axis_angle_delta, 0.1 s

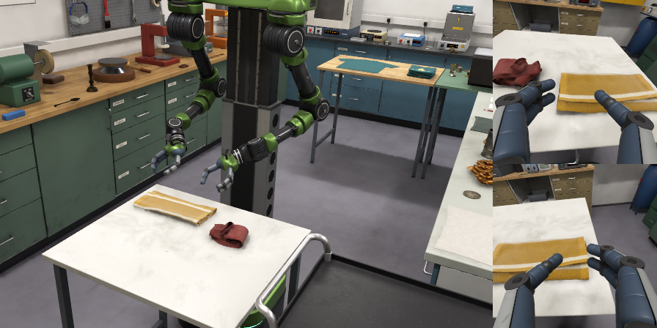R 372 -144 230, 89 2 -45, 2 -100 0, 36, tips 0 -27 146, 12 26 147, -12 26 147. L 369 92 230, 89 -10 -44, -11 -99 0, 59, tips 0 39 146, 12 -37 147, -12 -37 146. Base. Camera 1760 936 1045, -82 -41 -41, -47 88 4

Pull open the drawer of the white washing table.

right position: -0.5 -0.2 1.3; rotation: -0.03 1.00 -0.03 10.1; gripper: 3.6; thumb: 0.0 0.0 0.0; index: 0.0 0.1 0.0; middle: 0.0 0.0 0.0
left position: -0.4 0.3 1.2; rotation: 0.12 0.99 0.05 10.3; gripper: 10.6; thumb: 0.0 2.6 0.0; index: 0.0 -2.7 0.0; middle: 0.0 -2.7 0.0
base: 0.0 0.0 0.0
